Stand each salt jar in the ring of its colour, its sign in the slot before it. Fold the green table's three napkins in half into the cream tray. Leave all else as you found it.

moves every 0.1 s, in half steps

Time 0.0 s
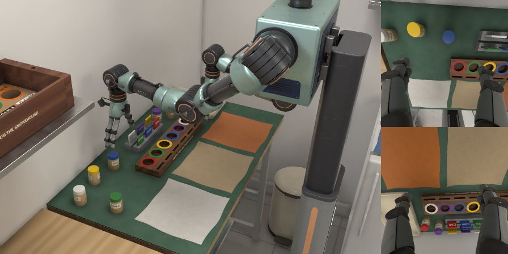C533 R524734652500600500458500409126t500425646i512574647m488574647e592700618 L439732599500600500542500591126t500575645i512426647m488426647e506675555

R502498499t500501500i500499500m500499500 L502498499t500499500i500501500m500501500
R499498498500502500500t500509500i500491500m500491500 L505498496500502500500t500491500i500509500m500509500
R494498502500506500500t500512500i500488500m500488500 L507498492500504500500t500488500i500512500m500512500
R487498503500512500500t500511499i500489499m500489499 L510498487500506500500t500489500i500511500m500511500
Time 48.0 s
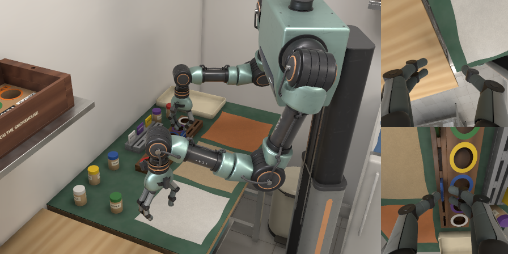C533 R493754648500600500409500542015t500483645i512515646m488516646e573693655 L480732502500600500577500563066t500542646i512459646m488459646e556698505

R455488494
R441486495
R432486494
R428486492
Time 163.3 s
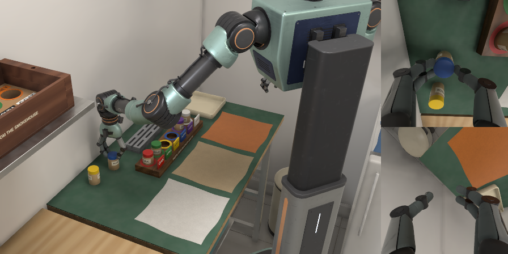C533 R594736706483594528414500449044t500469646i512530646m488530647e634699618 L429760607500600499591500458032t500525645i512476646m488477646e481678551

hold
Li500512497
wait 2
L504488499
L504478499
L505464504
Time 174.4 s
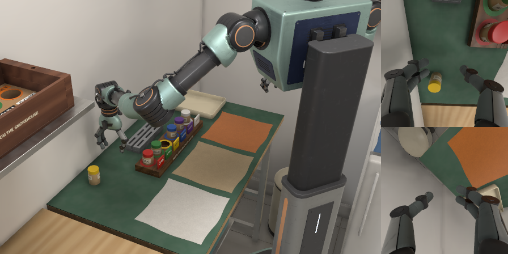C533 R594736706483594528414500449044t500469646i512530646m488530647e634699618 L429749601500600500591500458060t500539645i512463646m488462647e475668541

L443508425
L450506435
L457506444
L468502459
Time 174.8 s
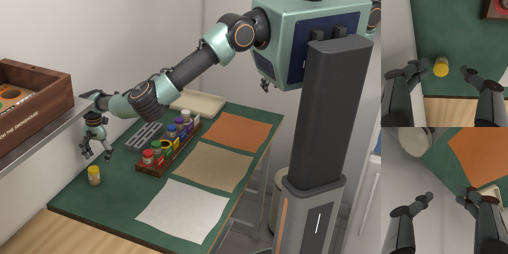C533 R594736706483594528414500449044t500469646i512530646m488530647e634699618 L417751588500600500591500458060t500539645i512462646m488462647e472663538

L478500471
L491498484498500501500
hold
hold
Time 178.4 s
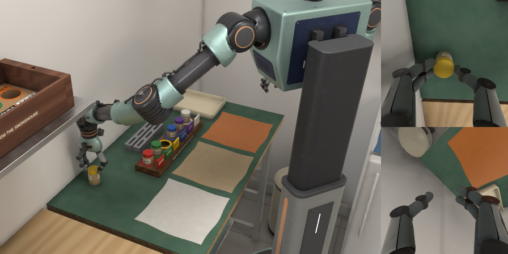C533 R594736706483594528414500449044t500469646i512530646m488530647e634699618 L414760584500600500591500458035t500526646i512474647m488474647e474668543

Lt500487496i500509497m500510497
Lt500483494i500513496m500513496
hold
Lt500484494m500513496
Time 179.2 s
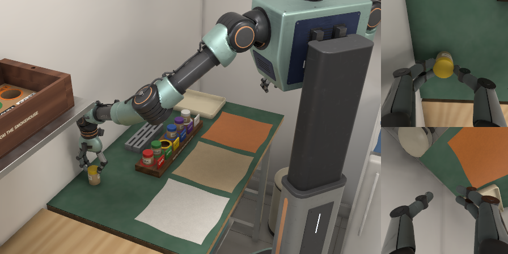C533 R594736706483594528414500449044t500469646i512530646m488530647e634699618 L414760584500600500591500458032t500524645i512475646m488475647e474668543

L503478500
L504464502
L510454507
L523448520
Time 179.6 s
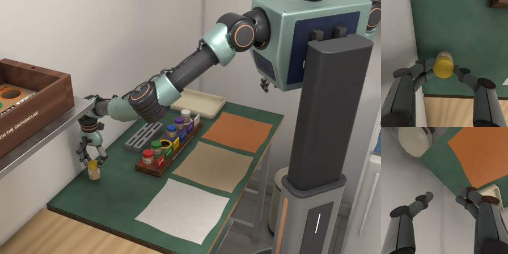C533 R594736706483594528414500449044t500469646i512530646m488530647e634699618 L415753585500600500591500458032t500524645i512475647m488475647e473664540

L540452535
L551458547
L556464553
L557466555
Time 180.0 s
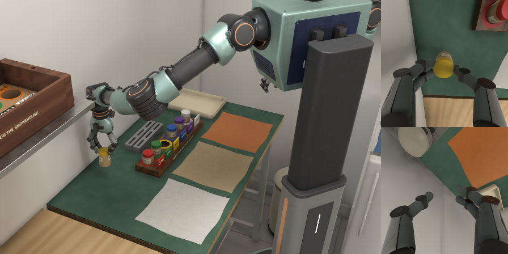C533 R594736706483594528414500449044t500469646i512530646m488530647e634699618 L425745595500600500591500458032t500524645i512475647m488475647e471660536

L556468553
L556470553
L558470556
L560472555
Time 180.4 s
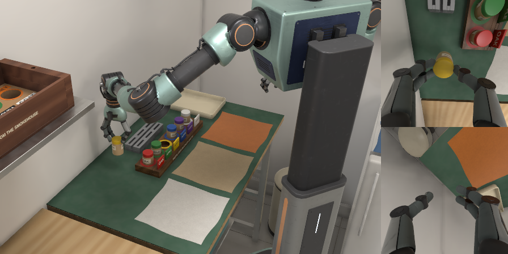C533 R594736706483594528414500449044t500469646i512530646m488530647e634699618 L436740606500600500591500458032t500524645i512475647m488475647e473663537

L561474554
L563480553
L565482551
L566486553
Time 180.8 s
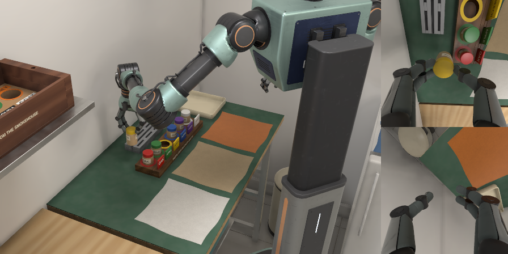C533 R594736706483594528414500449044t500469646i512530646m488530647e634699618 L449736617500600500591500458032t500524645i512475647m488475647e477671542

L567488552
L568492549
L569494548
L569496548
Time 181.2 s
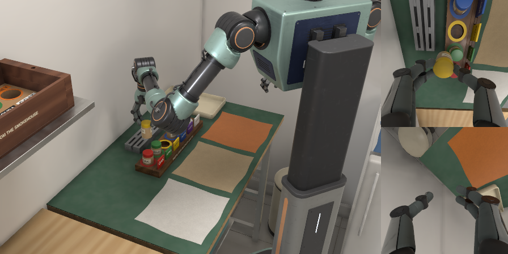C533 R594736706483594528414500449044t500469646i512530646m488530647e634699618 L462735627500600500591500458032t500524645i512475647m488475647e487683551

L568498549
L566500547
L565506546
L546528530
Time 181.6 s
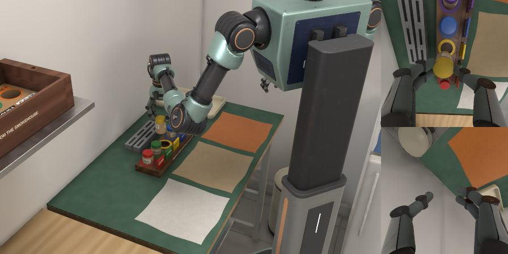C533 R594736706483594528414500449044t500469646i512530646m488530647e634699618 L474736636500600500591500458032t500524645i512475647m488475647e501693562

L527554515
L510560503
L504550499
L500536497
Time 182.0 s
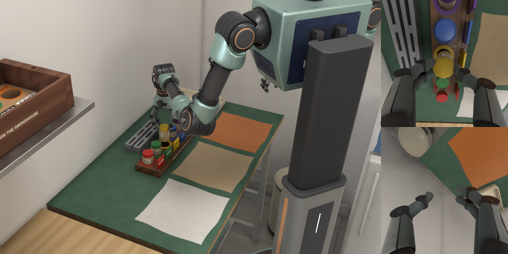C533 R594736706483594528414500449044t500469646i512530646m488530647e634699618 L477748638500600500591500458032t500524645i512475647m488475647e509696565

L500524497
L502514499500500500500
L503506500
L502502499
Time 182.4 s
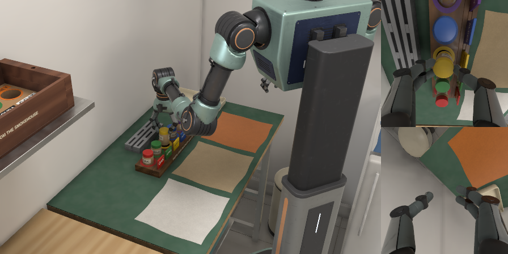C533 R594736706483594528414500449044t500469646i512530646m488530647e634699618 L477751638500600500591500458032t500524645i512475647m488475647e509696565

L502500499
hold
L502498499
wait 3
L502498499
L502500499
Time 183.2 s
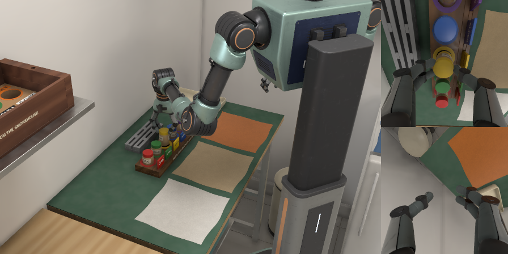C533 R594736706483594528414500449044t500469646i512530646m488530647e634699618 L477752638500600500591500458032t500524645i512475647m488475647e510696565

L502502499
L502502499
L502502499
L502502499
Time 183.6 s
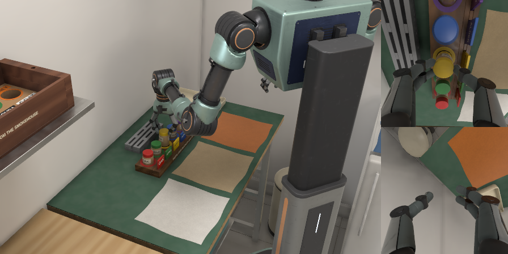C533 R594736706483594528414500449044t500469646i512530646m488530647e634699618 L477753638500600500591500458032t500524645i512475647m488475647e510696566

L502502499
L502502499
L502506499
L502508499
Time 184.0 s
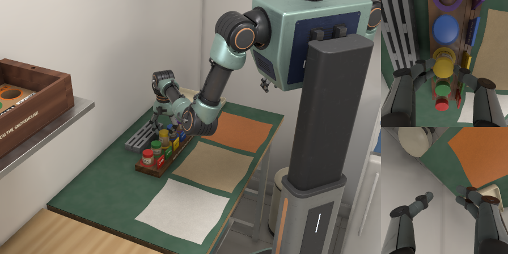C533 R594736706483594528414500449044t500469646i512530646m488530647e634699618 L477754638500600500591500458032t500524645i512475647m488475647e510696566

L502508499t500485495i500514495
L502508499
L502508499
L500506497
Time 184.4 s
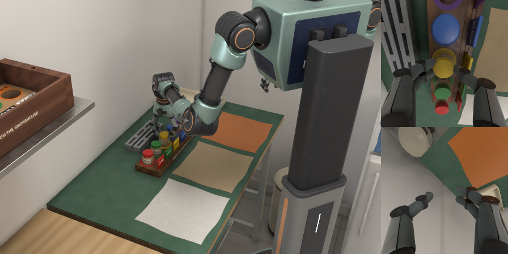C533 R594736706483594528414500449044t500469646i512530646m488530647e634699618 L477757638500600500591500458032t500524645i512476646m488476646e511696566

L500504497
L502502499
L502502499
L502502499
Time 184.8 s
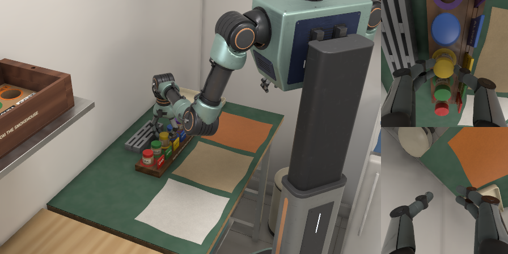C533 R594736706483594528414500449044t500469646i512530646m488530647e634699618 L477757638500600500591500458032t500524645i512476646m488476646e511697566

L502498499
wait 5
Lt500487496i500511497m500511497
Lt500494499i500505499m500505499
Lt500501500i500499500m500499500
Lt500502500i500498500m500498500
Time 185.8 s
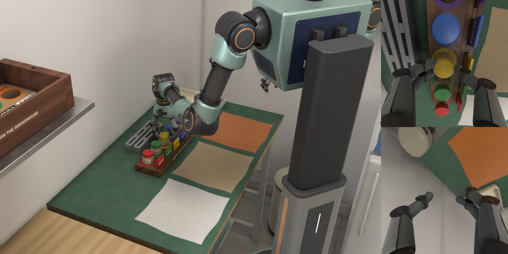C533 R594736706483594528414500449044t500469646i512530646m488530647e634699618 L477757638500600500591500458035t500527646i512474646m488474647e511697566

Lt500503500i500497500m500497500
Lt500503500i500496500m500496500
Lt500506500i500493500m500494500
Lt500506500i500495500
hold
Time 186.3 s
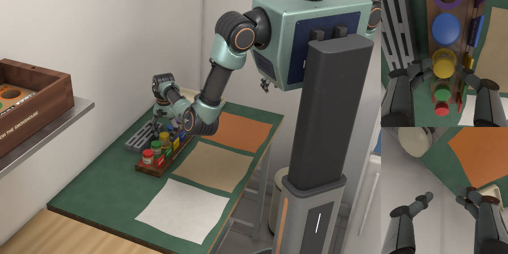C533 R594736706483594528414500449044t500469646i512530646m488530647e634699618 L477757638500600500591500458046t500532646i512468646m488469647e511697566

hold
Lm500499500
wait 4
L500490497
L500478497
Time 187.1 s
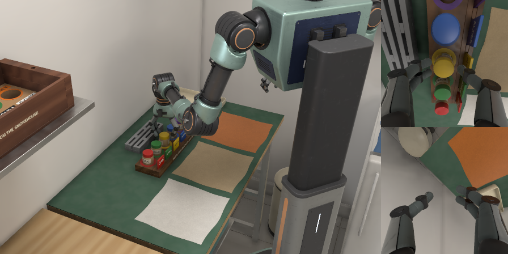C533 R594736706483594528414500449044t500469646i512530646m488530647e634699618 L477756638500600500591500458049t500534645i512468646m488467647e511697566

L502462499
L502450499
L502452499
L502462499
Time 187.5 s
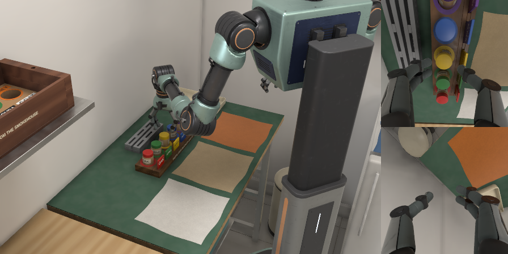C533 R594736706483594528414500449044t500469646i512530646m488530647e634699618 L477749638500600500591500458050t500534645i512468646m488467647e509696565

L502478499
hold
hold
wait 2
B499499502
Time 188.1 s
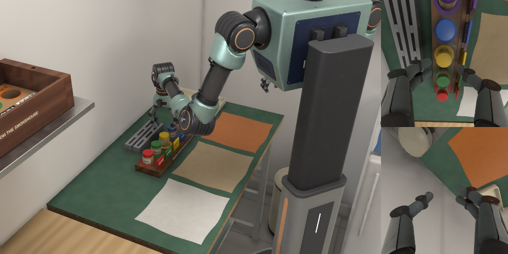C533 R594736706483594528414500449044t500469646i512530646m488530647e634699618 L477746638500600500591500458050t500534645i512468646m488467647e508696565

B493497509
B485493521
B475489535
B466484547
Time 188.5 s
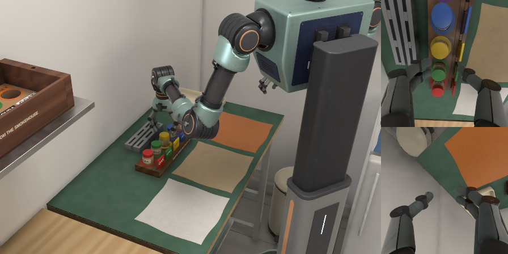C533 R590736703482595527417500445044t500469646i512530646m488530647e636700616 L478747629500600499593499463050t500534645i512468646m488467647e513696556

B458480557
B452476567
B449474573
B446473578
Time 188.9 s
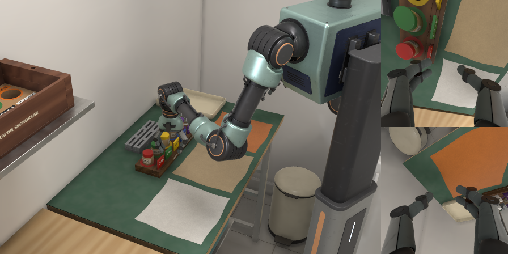C533 R585736686477594524428500431044t500469646i512530646m488530647e644700610 L487746592500600500598500480050t500534645i512468646m488467647e534696529

B443471582
B445471580
B445471579
B449474573
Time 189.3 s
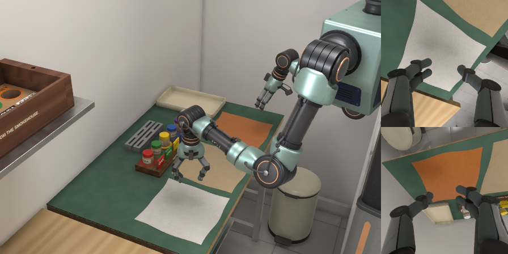C533 R580736665472594518446500416044t500469646i512530646m488530647e655699605 L506746552500600500600500503050t500534645i512468646m488467647e567696501

B453477567
B458479560
B466484548
B474488538
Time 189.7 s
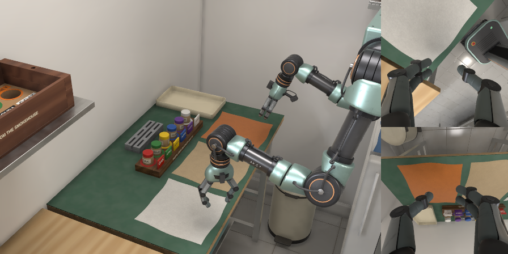C533 R580736649470594513461500408044t500469646i512530646m488530647e664699603 L527746525500600500598500520050t500534645i512468646m488467647e595696485

B483492525
hold
hold
hold
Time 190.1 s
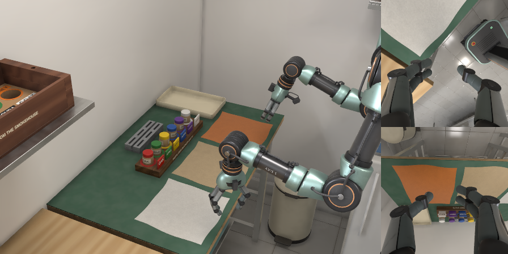C533 R581736645469594511465500406044t500469646i512530646m488530647e667699603 L533746519500600500597500525050t500534645i512468646m488467647e602696482

hold
hold
hold
hold
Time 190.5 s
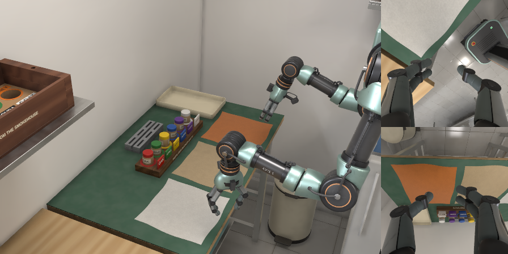C533 R580736645469594511465500406044t500469646i512530646m488530647e667699603 L532746519500600500597500525050t500534645i512468646m488467647e602696482

hold
hold
hold
hold
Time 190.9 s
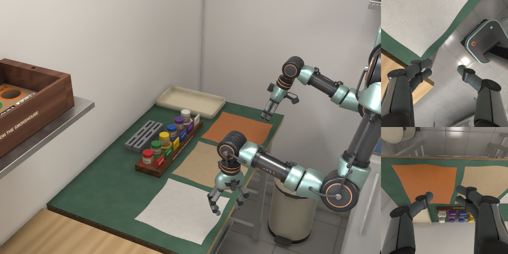C533 R580736645469594511465500406044t500469646i512530646m488530647e667699603 L532746519500600500597500525050t500534645i512468646m488467647e602696482

R500498500500504500500t500499500i500501500m500501500 L499496506500502500500t500498500i500501500m500501500
R496498501497510500500 L497494512500504500500t500494499i500504500m500504500
R485498504496516498500 L490494520500508500500t500498500i500501500m500502500
R479500506496522498500 L483494528500512500500
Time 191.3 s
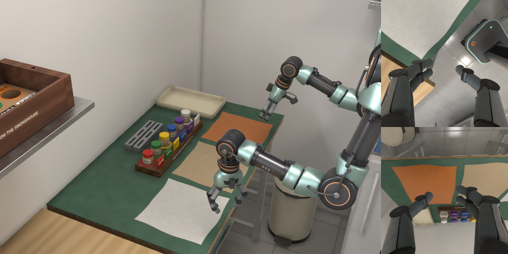C533 R579736645470595511461499408045t500468646i512530646m488531647e664699603 L532746520500600500597500523044t500531645i512470646m488469647e601696485

R472500506494528499500 L478492537500516500500
R469500506493532498500 L476490541500516500500t500501500
R468498507492536496500 L477488545500518500500
R470498508493536498500 L477488545501518502500
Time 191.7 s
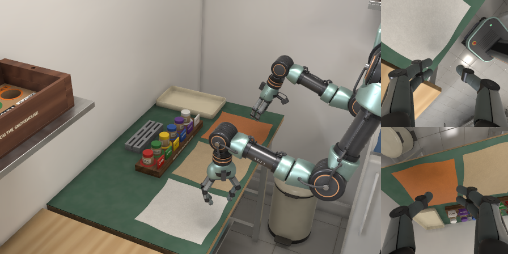C533 R573736647474596513443496418045t500468646i512531646m488531647e656697603 L527745528501600500599499512045t500532645i512469646m488469647e597696494

R470498508493536498500 L476488544500518503500
R470498508493534498500 L476490541498516501500
R468498507493534498500 L474488545500518500500
R468500507493534498500 L476490544500518500500
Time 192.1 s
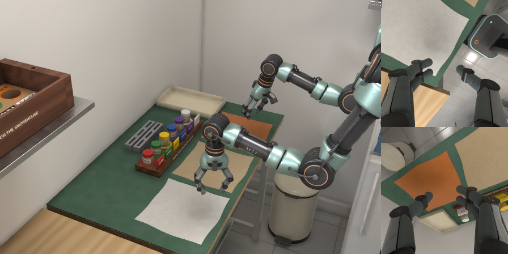C533 R566736649480597514422493438045t500468646i512531646m488531647e647695606 L521742538500600500600500498046t500532645i512469646m488469647e592694504

R468500507493534498500 L476490544501518502500
R469498506493534498500 L477490545501518502500
R470498503493534498500 L478488544500516500500
R467498500492536496500 L482490546500518500500
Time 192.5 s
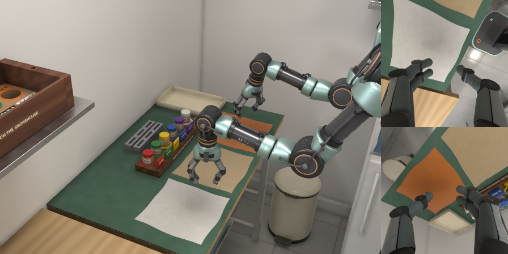C533 R559737650486598513409493459045t500468646i512531646m488531647e639691609 L516741548500600500599500485046t500532645i512469646m488469647e587690513

R468500497492534496500 L485492547500518500500
R468500494493534498500 L488492550500518500500
R471502492493534498500 L489492551501518502500
R472500486492536499500 L493494550501518502500
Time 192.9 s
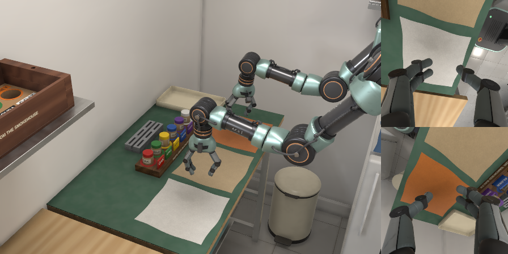C533 R552737649492599511402494483045t500468646i512531646m488531647e630685612 L512740558500600500596500473046t500532645i512469646m488469647e583686521

R475500484492534499500 L498494550500516500500
R474500479493534498500 L499494551500516500500
R476502478493534498500 L503496553500518500500
R479502476493534498500 L506498551501518502500
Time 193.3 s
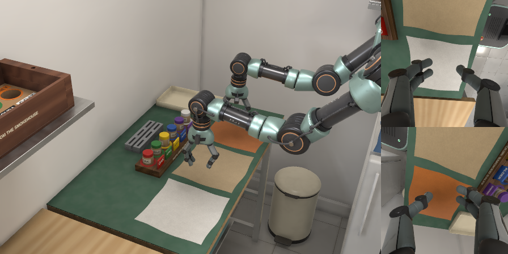C533 R547738646495600508400495505045t500468646i512531646m488531647e624680614 L512739567500600500593500463046t500532645i512469646m488469647e581681529

R482502473493534498500 L509498551501512502500
R484500472493534498500 L512498549500506500500
R485500471493534498500 L512498549500502500500
R485500471493534498500 L513500550
